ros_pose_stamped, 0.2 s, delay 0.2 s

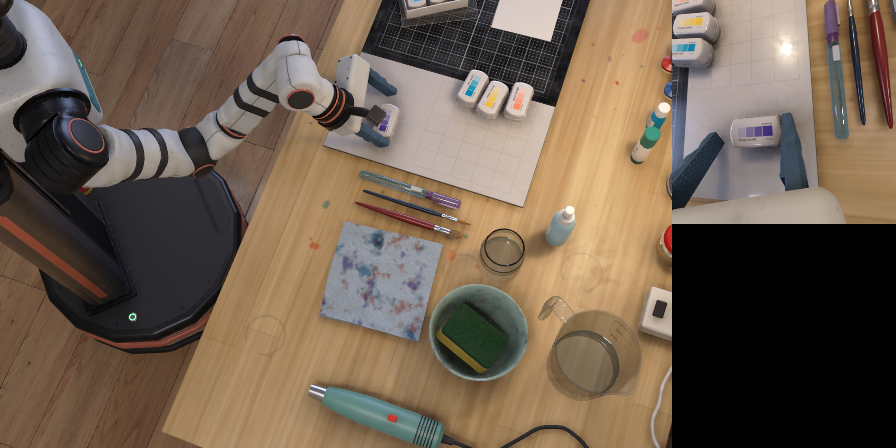R 535 -266 28, 50 -33 -80, -55 -84 -1, 88. Camera 302 -843 1351, 7 33 -94, 91 -41 -8
pose: {position: {x: 0.5349, y: -0.2658, z: 0.0276}, orientation: {x: 0.909, y: -0.273, z: 0.303, w: 0.088}}
gripper: {position: 0.0875}

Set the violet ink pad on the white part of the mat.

pose: {position: {x: 0.5337, y: -0.2671, z: 0.0418}, orientation: {x: 0.908, y: -0.273, z: 0.304, w: 0.088}}
gripper: {position: 0.0885}
